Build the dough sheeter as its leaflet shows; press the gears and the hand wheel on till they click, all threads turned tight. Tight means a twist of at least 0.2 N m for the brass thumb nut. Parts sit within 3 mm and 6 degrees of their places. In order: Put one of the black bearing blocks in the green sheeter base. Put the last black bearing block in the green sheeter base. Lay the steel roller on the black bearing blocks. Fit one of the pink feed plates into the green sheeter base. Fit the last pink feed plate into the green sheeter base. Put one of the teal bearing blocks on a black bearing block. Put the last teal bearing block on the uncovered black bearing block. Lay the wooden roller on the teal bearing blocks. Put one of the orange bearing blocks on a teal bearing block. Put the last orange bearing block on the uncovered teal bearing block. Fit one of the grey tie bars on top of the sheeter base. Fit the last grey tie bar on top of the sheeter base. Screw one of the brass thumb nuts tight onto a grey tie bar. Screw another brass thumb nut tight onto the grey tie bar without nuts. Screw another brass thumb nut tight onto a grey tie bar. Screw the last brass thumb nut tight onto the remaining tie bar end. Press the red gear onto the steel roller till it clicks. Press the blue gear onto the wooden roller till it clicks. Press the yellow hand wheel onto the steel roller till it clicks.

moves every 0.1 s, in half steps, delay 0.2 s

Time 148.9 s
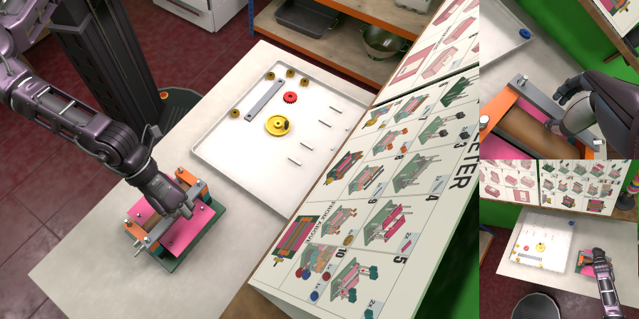C561 R463664316501600498578498437032t512517604i520562605m505562605r492534551l482533546e390597363

R502484504
R503464507r500501503l501499504
R515454531
R534462566r500501501l500500501
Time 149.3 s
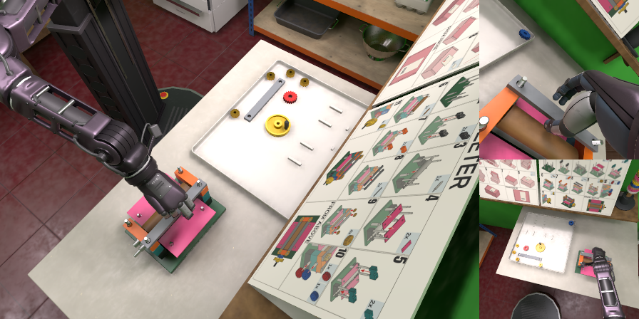C561 R464660317501600498578498437032t512517604i520562605m505562605r492533554l482533549e389596363

R552474593r500500501l500500501
R557482604
R560490606503498501500
R559498607
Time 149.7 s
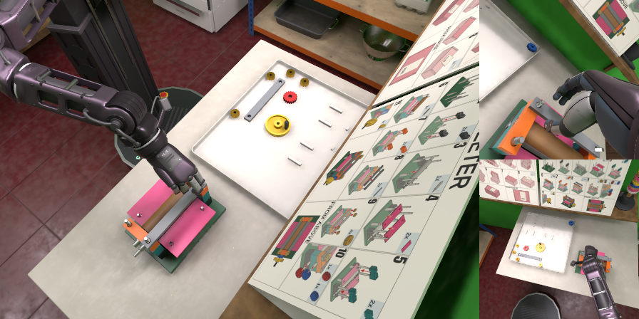C561 R472656332501600498578498437032t512517604i520562605m505562605r492533556l482533550e389596363

R558508605
R557514604
R557522604
R556528602
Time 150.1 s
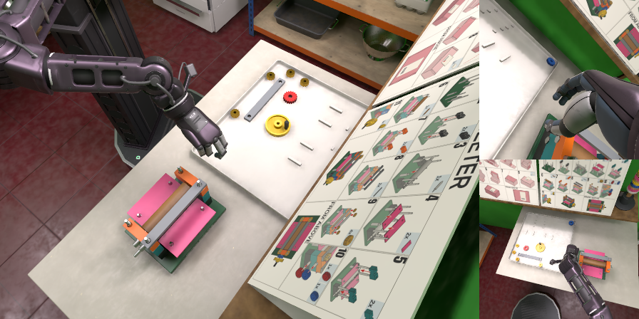C561 R483657353501600499578499438032t512517604i520562605m505562605r492533556l482532550e399598361

R556530602e586516498
R554532603
R556530602
R553532601501498502500
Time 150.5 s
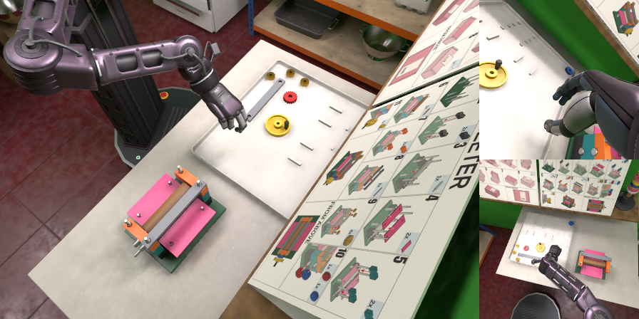C561 R496663375501600499578499438032t512517604i520562605m505562605r492533556l482532550e415601361

R554532603
R553532601e599528534
R554532603502500499500e603520543
R555530600e605504551
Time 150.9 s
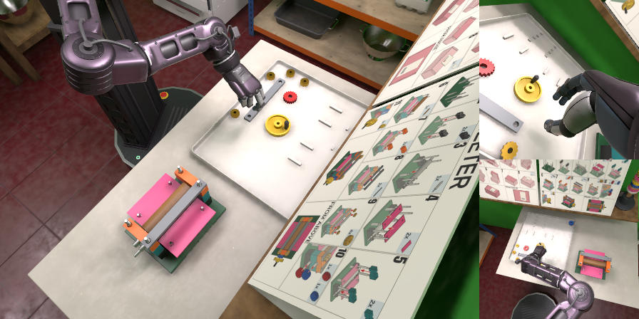C561 R507670396500600500579500438032t512517604i520562605m505562605r492533556l482532550e436607366

R545536583e591496551
R528544553e564496540
R511540528e534502524
R503522510
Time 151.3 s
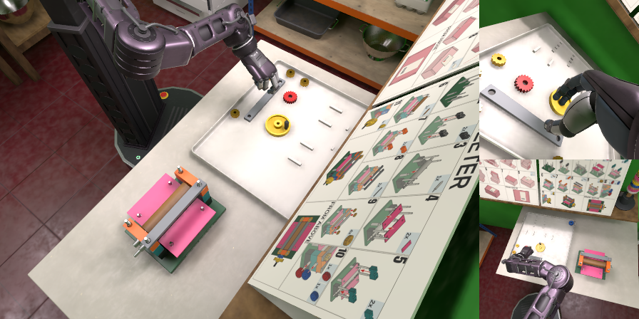C561 R514677409500600500579500438032t512517604i520562605m505562605r492533556l482532550e454608376

hold
hold
hold
hold
hold
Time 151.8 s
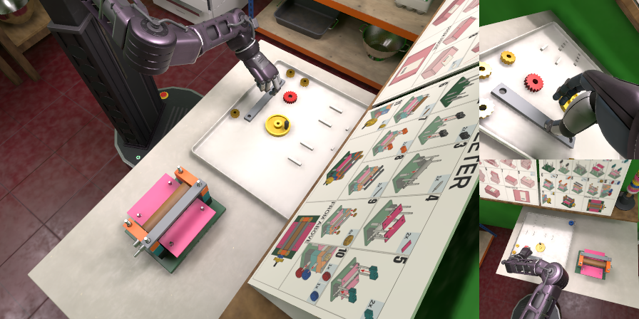C561 R515680410500600500579500438032t512517604i520562605m505562605r492533556l482532550e455608377

R498498501
hold
R498498501
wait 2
R498526501
R496552502498498501500
R497564504
R499554503
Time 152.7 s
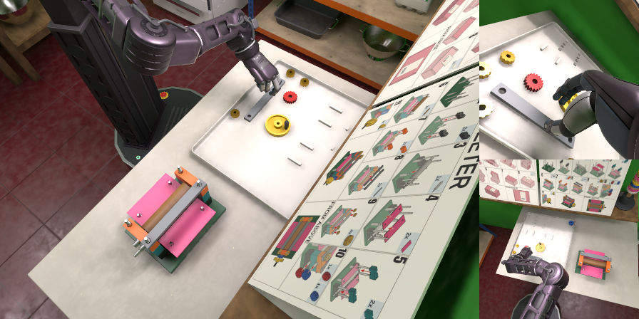C561 R515683410500600500579500438032t512517604i520562605m505562605r492533556l482532550e455611378

R499534503
hold
R499500503
hold
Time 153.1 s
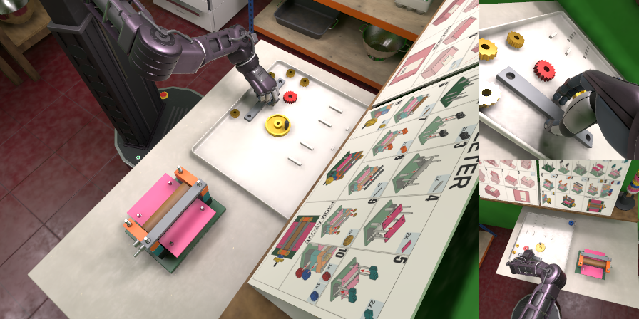C561 R514692410500600500579500439032t512517604i520562605m505562605r492533556l482532550e456616380

hold
Rt501505500i500495500m500495500
hold
Ri500495500m500495500
Rt500503500i500495500m500495500
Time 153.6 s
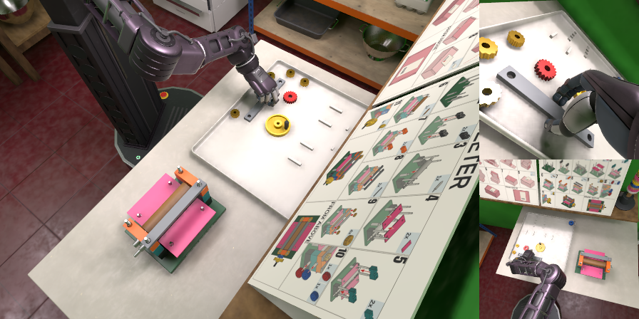C561 R514692410500600500579500439024t513521604i520558605m505558605r492533556l482532550e456616380

Rt500503500i500495500m500495500
Rt500503500i500495500m500495500
Rt499500500i500499500m500499500
R499500503t500507499i500497499m500498499r500500499l500500499
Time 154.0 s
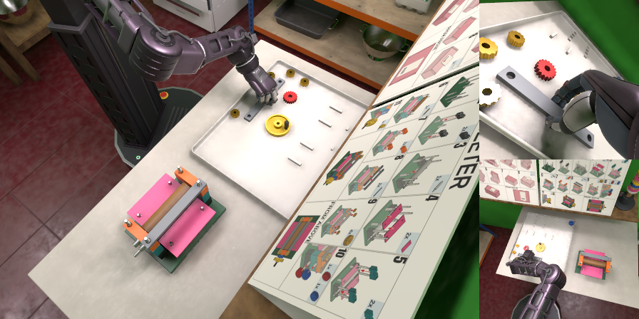C561 R514692410500600500579500439019t513522604i520554606m505554606r492533556l482532550e456616380

Rt501514496i499495498m500495497r500500497l501500498
Rt502517495i499493498m500493497
R499486503i499493497m500493497l501500498e500486496
R499464503t502516495i499491497m500491497r500500497l500500498e501474493
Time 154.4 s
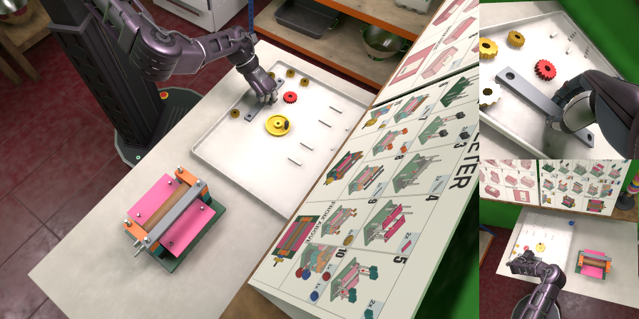C561 R514692410500600500579500439017t513524604i520553605m505554605r492533553l483532549e456616380

R491442491l500500498
R477432471l500500498
R462430449r500500498l500500498
R448438434
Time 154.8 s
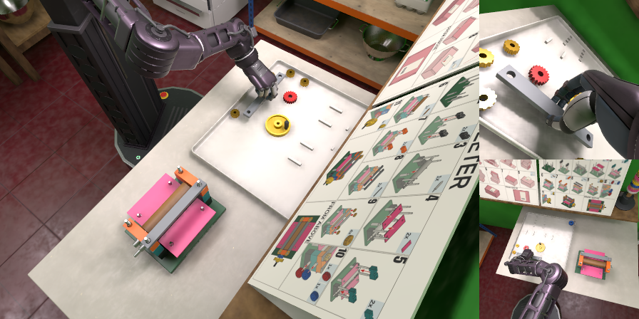C561 R512681407500600500579500439017t513523604i520553605m506553605r492533551l483533546e453610376

R441442424r500500498l500501498
R437444421500502500500e396460450
R437446421e394462460
R437446421r499501499l500501499
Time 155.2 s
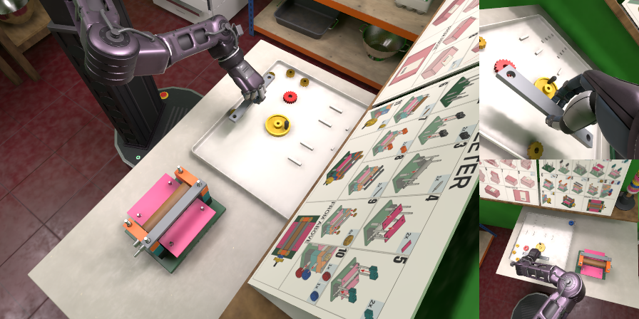C561 R502671393500600500579500439017t513523604i520553605m506553605r492533549l482533544e435602366

R439448421
R438448419
R436454418
R434460414r500501499l500501499
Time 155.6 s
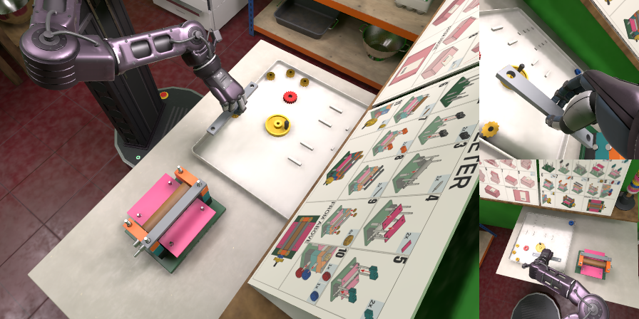C561 R489660377500600500579500438017t513523604i520553605m506553605r491534548l482534543e412598361

R433468412
R432476411498502501500
R431484409
R432492411
